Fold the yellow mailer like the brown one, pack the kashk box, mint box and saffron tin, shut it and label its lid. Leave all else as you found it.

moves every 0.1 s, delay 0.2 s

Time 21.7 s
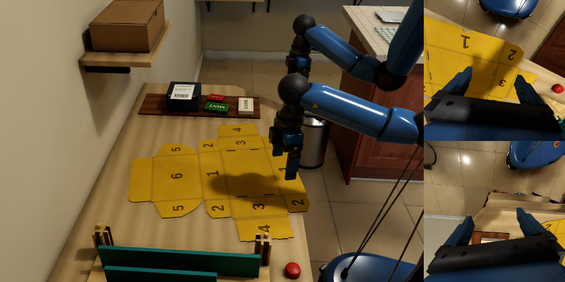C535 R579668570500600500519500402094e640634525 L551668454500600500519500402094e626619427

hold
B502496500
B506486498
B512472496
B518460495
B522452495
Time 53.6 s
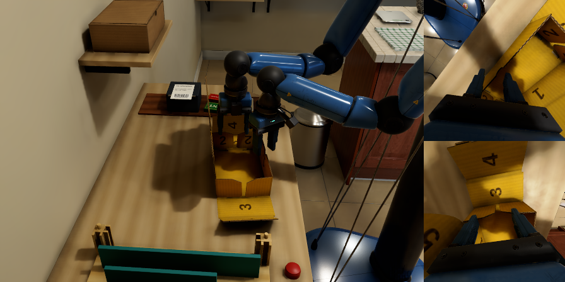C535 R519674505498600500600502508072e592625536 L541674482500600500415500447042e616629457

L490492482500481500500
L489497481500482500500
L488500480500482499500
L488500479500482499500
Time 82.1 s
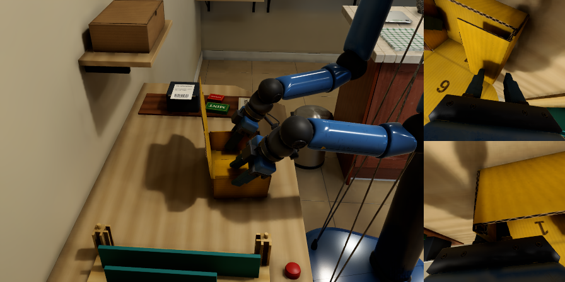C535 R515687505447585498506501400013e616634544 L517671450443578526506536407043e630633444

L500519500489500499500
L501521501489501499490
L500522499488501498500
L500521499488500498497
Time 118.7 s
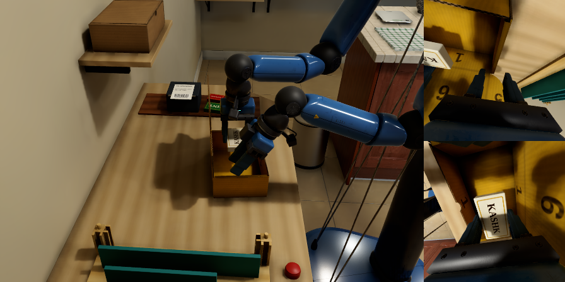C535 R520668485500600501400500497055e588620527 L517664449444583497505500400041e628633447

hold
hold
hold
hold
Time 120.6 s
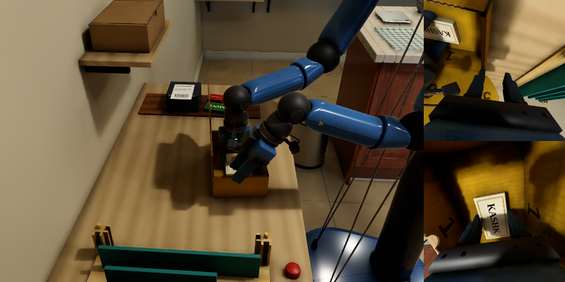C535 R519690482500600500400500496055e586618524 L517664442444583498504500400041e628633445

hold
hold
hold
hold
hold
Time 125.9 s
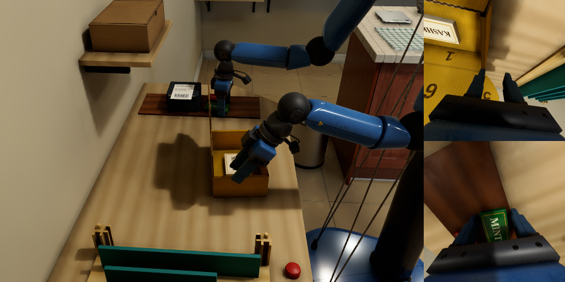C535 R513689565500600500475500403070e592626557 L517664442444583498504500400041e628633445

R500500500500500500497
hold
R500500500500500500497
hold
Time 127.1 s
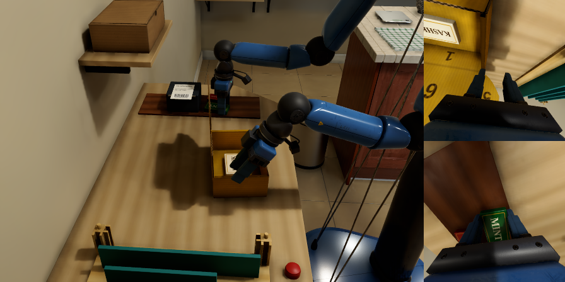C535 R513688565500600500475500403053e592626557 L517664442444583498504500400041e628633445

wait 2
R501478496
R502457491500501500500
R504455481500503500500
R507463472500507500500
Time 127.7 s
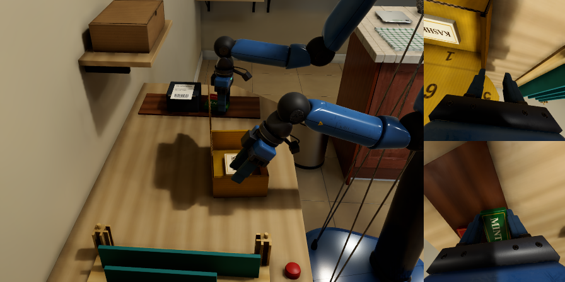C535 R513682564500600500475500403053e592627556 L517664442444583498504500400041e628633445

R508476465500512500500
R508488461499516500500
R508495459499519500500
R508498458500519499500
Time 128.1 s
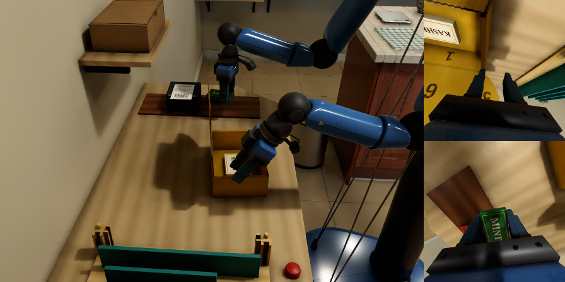C535 R516668551499600500461500408053e594627553 L517664442444583498504500400041e628633445

R506498458500519499500
R504499458499519500500
R502500458499518500500
R501500458500518500500
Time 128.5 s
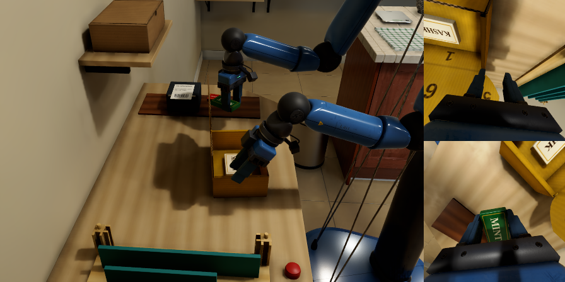C535 R519667532500600500436500423053e595628547 L517664442444583498504500400041e628633445

R500499458500519500500
R500500458499519500500
R501500458499519500500
R501500458500519501500
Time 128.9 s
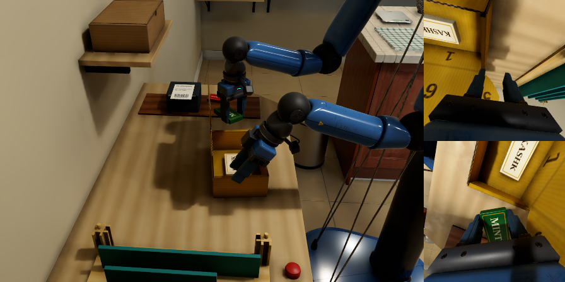C535 R519668513500600500417500444053e593626540 L517664442444583498504500400041e628633445

R500500458500519501500
R500499458499518500500
R500500459499518500500
R501500462500517500500
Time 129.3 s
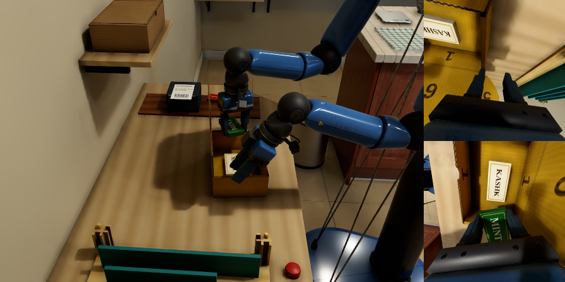C535 R519668495500600500404500471053e590623532 L517664442444583498504500400041e628633445

R501500471500513500500
R500499480499509500500
R500499490499505500500
hold
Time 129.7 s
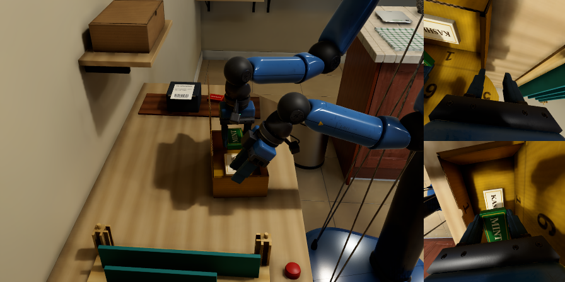C535 R520668480500600500400500493053e586618524 L517664441444583498504500400041e628633445

hold
R499521501
R498541500500501500500
R499540500
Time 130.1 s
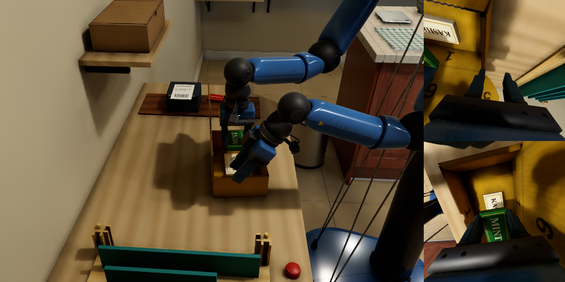C535 R519669478500600500400500496053e586617522 L517664442444583498504500400041e628633445

R499528500
R499514500
R500504500
hold
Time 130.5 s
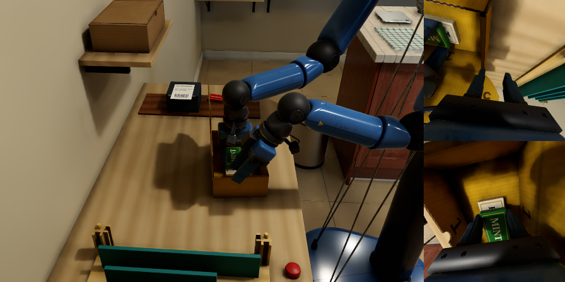C535 R519685478501600500400501497053e585617522 L517664441444583498504500400041e628633445

hold
R500499500500500500516
hold
hold
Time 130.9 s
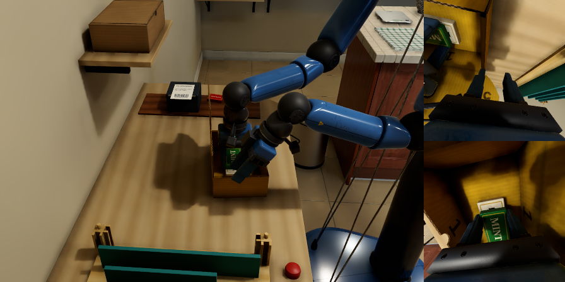C535 R519685478500600500400500497053e585617522 L517664442444583498504500400041e628633445

hold
hold
hold
R500496500
R500478501
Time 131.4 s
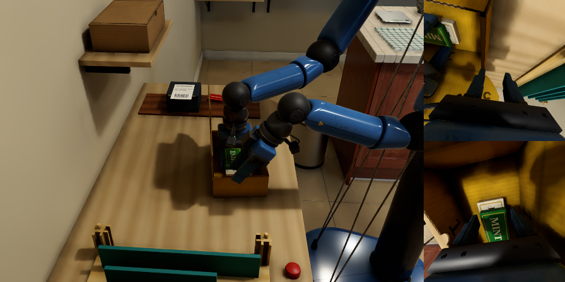C535 R519685478500600500400500497069e585616522 L517664441444583498504500400041e628633445

R500460504500499500500
R501459518500496500500
R501468534500491500500
R501483546501487500500
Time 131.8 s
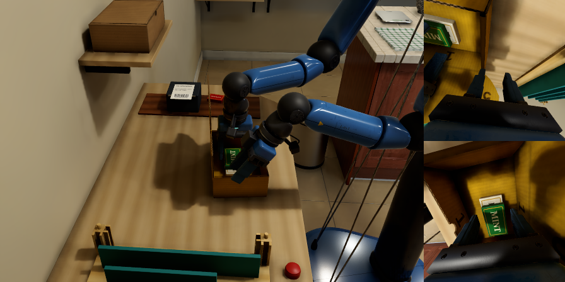C535 R518675479500600500400500496069e585617523 L517664441444583498504500400041e628633445

R501495553501484500500
R501500556500482499500
R500500555500482499500
R500500554501482500500
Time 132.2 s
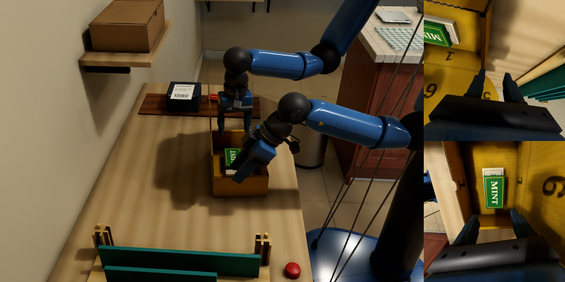C535 R519667497499600500402499478069e590623532 L517664441444583498504500400041e628633445

R501500554501483500497
R500501554501483500500
R497501554501482500496
R494500554500482500500
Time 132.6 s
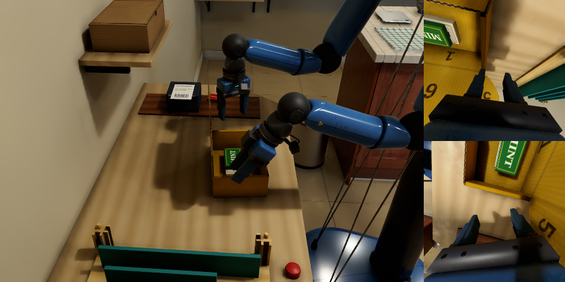C535 R519667522500600499412500452069e594627542 L517664442444583498504500400041e628633445

R491501554500482500500
R488501553501482500500
R487501552501483500500
R486502552501483500500
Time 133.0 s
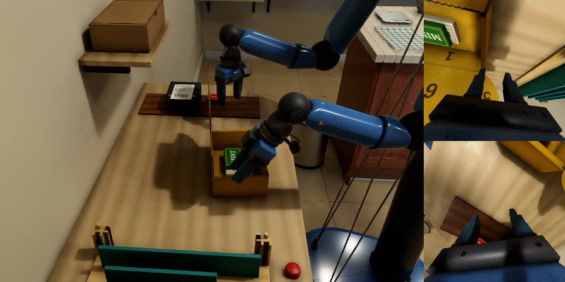C535 R516667546500600499429499430065e594627550 L517664442444583498504500400041e628633445

R487505551501482500500
R488513549500482500500
R489521545500483500500
R492522534501486501500
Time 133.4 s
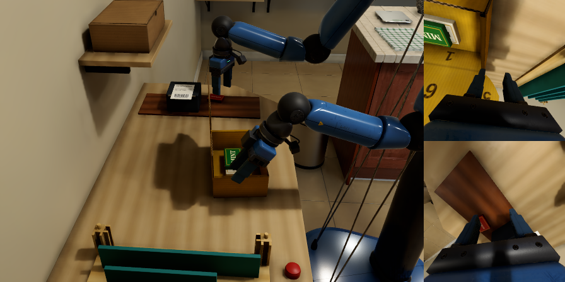C535 R510669569500600500450500413065e588624558 L517664441444583498504500400041e628633445

R494519523501490501500
R497511511501494500500
hold
R500499499500500501500
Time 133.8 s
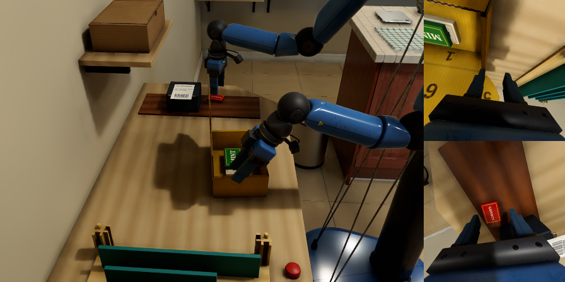C535 R506678585500600500469500405065e583621565 L517664442444583498504500400041e628633445

hold
hold
hold
hold
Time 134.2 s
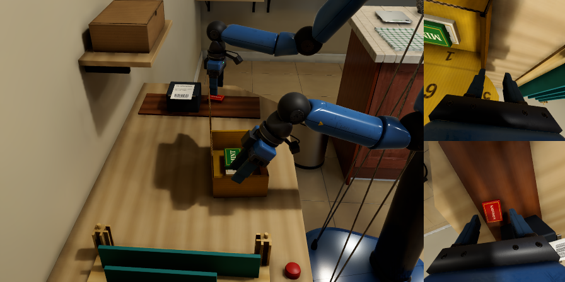C535 R506678586500600500471500404065e583621565 L517664441444583498504500400041e628633445

hold
R499500499
hold
R500500500
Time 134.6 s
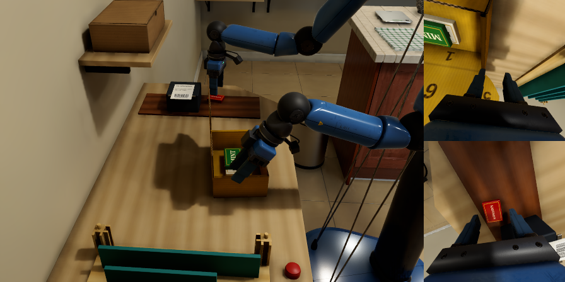C535 R506678586500600500471500404065e583621565 L517664442444583498504500400041e628633445

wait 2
R501510502
R502520504500499499500
R502520503
R500515501
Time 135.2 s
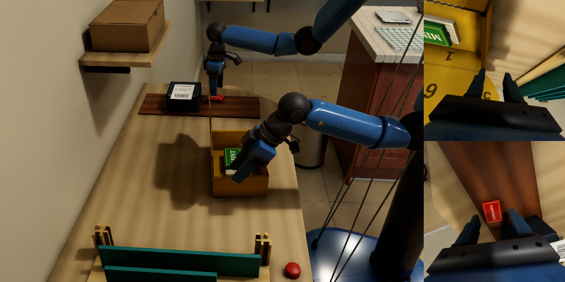C535 R506680586500600500471500404065e583621565 L517664442444583498504500400041e628633445

R500510500
R500506500
hold
hold
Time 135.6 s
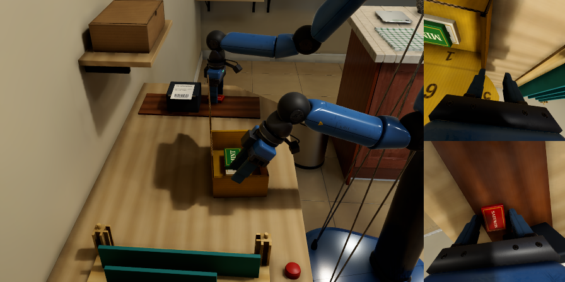C535 R506688587501600500472500404065e582620566 L517664442444583498504500400041e628633445

R500499500500500501497
R500500500500500500496
hold
hold
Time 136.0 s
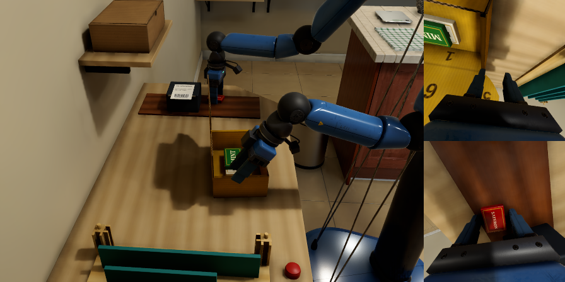C535 R506688587500600500472500404065e583620566 L517664442444583498504500400041e628633445

R500499500500500500497
hold
R501499500500500501497
hold
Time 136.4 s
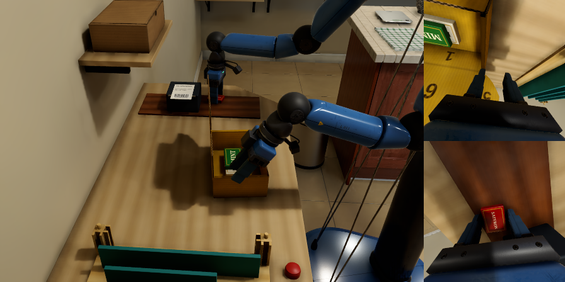C535 R506689587501600500472500404058e582620566 L517664442444583498504500400041e628633445

R500500500500500500497
R500500500
R500500500500500500497
hold
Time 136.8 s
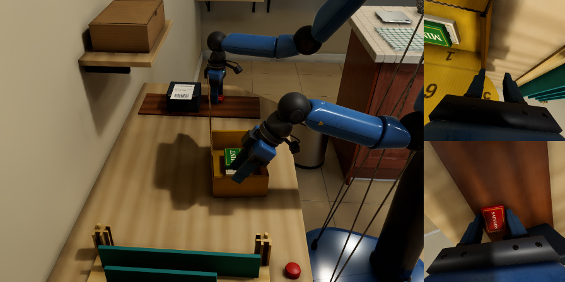C535 R506688587500600500472500404052e583620566 L517664442444583498504500400041e628633445

R500500500500500500497
hold
R501500500500500500497
hold
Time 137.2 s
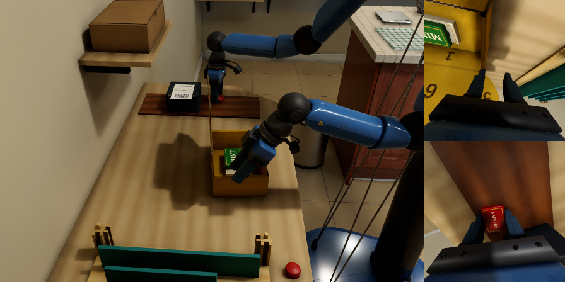C535 R506689587500600500472500404046e583620566 L517664442444583498504500400041e628633445

hold
hold
R501478496
R502458490
R505455480500499500500
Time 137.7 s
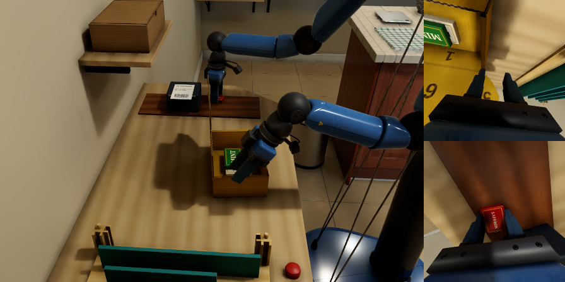C535 R506689587500600500472500404044e583620566 L517664442444583498504500400041e628633445

R508462469500498499500
R510476459500497499500
R512489451500496500500
R513496448500495500500
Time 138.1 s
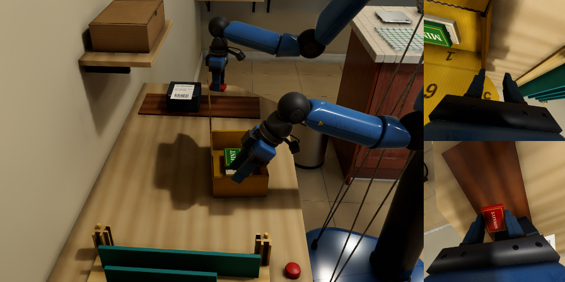C535 R508671578500600500473500404044e586623562 L517664442444583498504500400041e628633445

R513498448500495500500
R513498448499495500500
R513498448499495499500
R510499448500496499500
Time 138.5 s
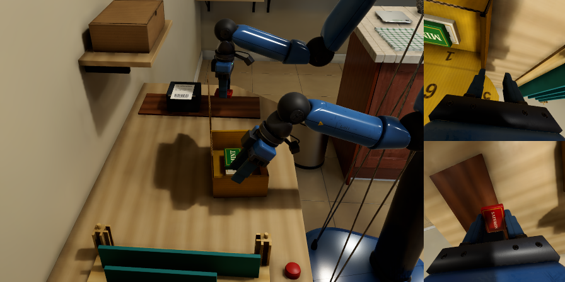C535 R514668556500600501480501402044e592626554 L517664441444583498504500400041e628633445

R507500447500496500500
R504500447499495500500
R502500447499495500500
R500500447499495500500
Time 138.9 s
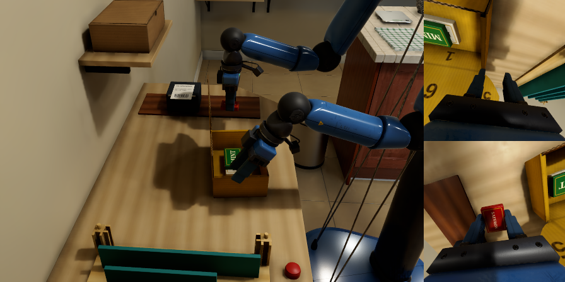C535 R518668533500600501487501401044e595627546 L517664442444583498504500400041e628633445

R500500448499495500500
R500500448500496500500
R499500448500496500500
R499500450499495500500
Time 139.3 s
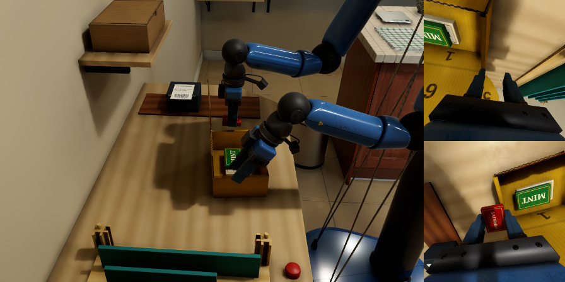C535 R519668509500600500495500400044e592625537 L517664442444583498504500400041e628633445

R500500455499496500500
R500500467499497500500
R500499479
R500499490
